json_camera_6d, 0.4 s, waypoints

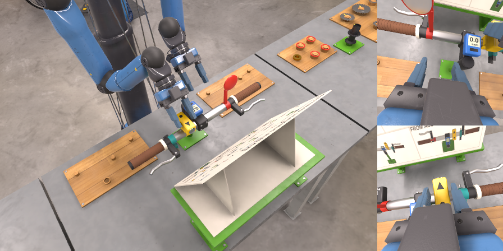R -11 -19 954, 46 87 19, -81 50 -32, 48. L 34 -155 1067, 46 86 20, -80 50 -32, 58. Base. Camera 973, -6 -61 -79
{"right": {"position": [-0.011, -0.019, 0.954], "rotation": [0.374, 0.007, -0.928, -0.806, 0.497, -0.321], "gripper": 0.048}, "left": {"position": [0.034, -0.155, 1.067], "rotation": [0.373, 0.012, -0.928, -0.803, 0.505, -0.317], "gripper": 0.058}, "base": [0.000, 0.000, 0.000]}

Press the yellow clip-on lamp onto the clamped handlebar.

{"right": {"position": [-0.043, -0.056, 0.930], "rotation": [0.369, 0.003, -0.929, -0.806, 0.500, -0.318], "gripper": 0.048}, "left": {"position": [0.060, -0.161, 1.091], "rotation": [0.373, 0.012, -0.928, -0.803, 0.505, -0.317], "gripper": 0.058}, "base": [0.000, 0.000, 0.000]}
